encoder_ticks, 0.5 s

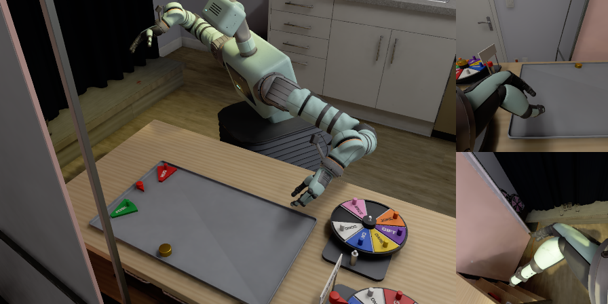R joints 4 91 57 140 -127 90 -67, 470 -287 211, 61 68 -42, 58 -74 -34, 81, tips 13 -10 103, 18 89 104, 3 90 105. L joints -32 53 80 103 117 -80 61, 314 648 91, 55 -40 -73, -58 -81 1, 14, tips 13 -21 105, 13 -57 105, 5 -37 62. Torso joints 89. Base. Camera 824 1358 881, -33 -74 -59, -91 42 -2
2093,3084,2695,3640,605,3069,1289,81,13,-10,103,18,89,104,3,90,105,1684,2650,2963,3216,3376,1140,2746,14,13,-21,105,13,-57,105,5,-37,62,89,0,0,2048

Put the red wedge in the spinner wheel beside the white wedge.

2094,3084,2697,3640,606,3071,1288,81,13,-10,103,18,89,104,3,90,105,1757,2722,2855,3292,3447,1147,2706,13,13,-21,105,13,-57,105,5,-37,62,88,0,0,2048
